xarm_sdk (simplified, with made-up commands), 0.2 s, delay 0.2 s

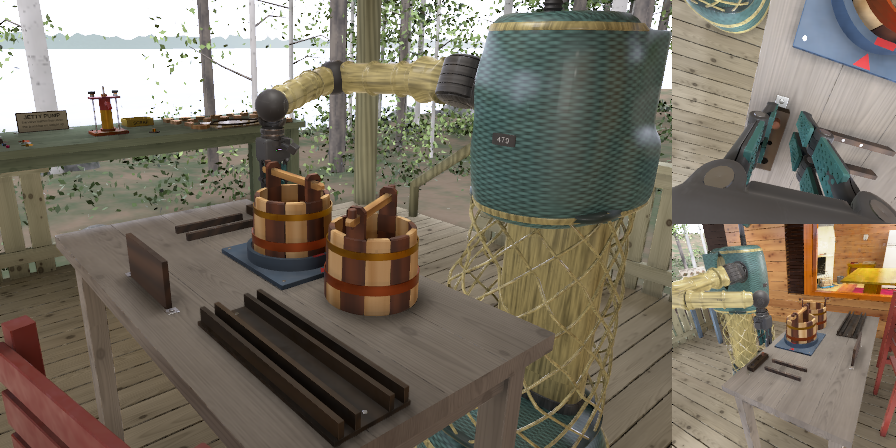R 500 -513 881, 0 -1 -100, 100 -4 0, 28. Base. Camera 1326 687 1271, -63 -71 -32, -75 66 1
arm.set_servo_cartesian([500.4, -513.2, 881.2, -179.8, 0.5, 87.7])
arm.set_gripper_position(215)
base.move(0.0, 0.0, 0.0)

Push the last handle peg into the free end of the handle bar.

arm.set_servo_cartesian([492.4, -523.1, 862.8, -179.9, 0.5, 87.6])
